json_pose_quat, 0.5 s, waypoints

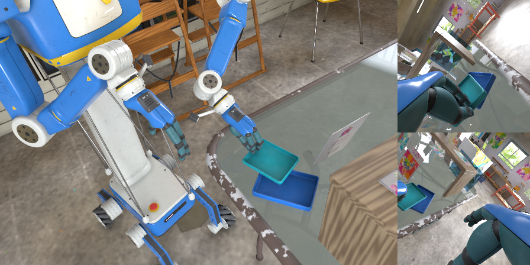R 436 -73 247, 0 0 -100, 100 0 0, 96, tips 15 -12 123, 21 106 124, 4 106 125. L 497 150 67, 26 11 -96, -96 6 -26, 0, tips 16 -40 124, 20 -54 126, 5 -53 126. Base. Camera 918 -336 782, -58 43 -70, 70 70 -15
{"right": {"position": [0.436, -0.073, 0.247], "rotation": [0.000, 0.707, 0.707, -0.001], "gripper": 0.096, "thumb": [0.015, -0.012, 0.123], "index": [0.021, 0.106, 0.124], "middle": [0.004, 0.106, 0.125]}, "left": {"position": [0.497, 0.150, 0.067], "rotation": [0.133, -0.685, 0.714, -0.052], "gripper": 0.000, "thumb": [0.016, -0.040, 0.124], "index": [0.020, -0.054, 0.126], "middle": [0.005, -0.053, 0.126]}, "base": [0.000, 0.000, 0.000]}

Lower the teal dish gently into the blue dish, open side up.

{"left": {"position": [0.559, 0.120, 0.059], "rotation": [0.160, -0.773, 0.613, -0.033], "thumb": [0.017, -0.055, 0.118], "index": [0.020, -0.042, 0.121], "middle": [0.005, -0.046, 0.122]}}
